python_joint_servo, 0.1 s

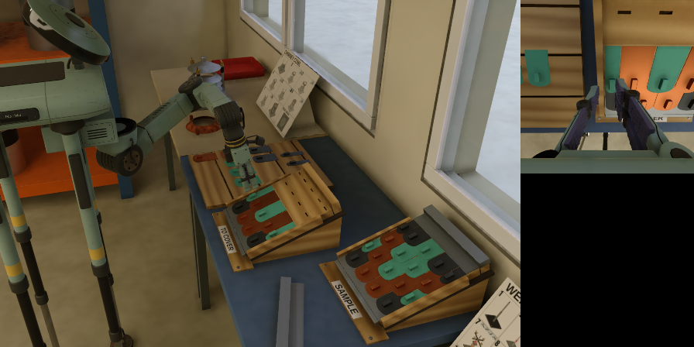R joints -36 106 69 124 79 97 -88, 597 -187 111, 24 -2 -97, -6 -100 1, 26. Torso joints 575. Base. Camera 169 -1491 942, 29 81 -50, 94 -34 0
arm.servo_j([-0.628, 1.845, 1.210, 2.166, 1.380, 1.685, -1.528])
arm.gripper.move(0.026)
torso.move(0.575)
base.move(0.000, 0.000, 0.000)

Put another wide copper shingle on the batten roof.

arm.servo_j([-0.778, 1.798, 1.184, 2.194, 1.354, 1.712, -1.406])
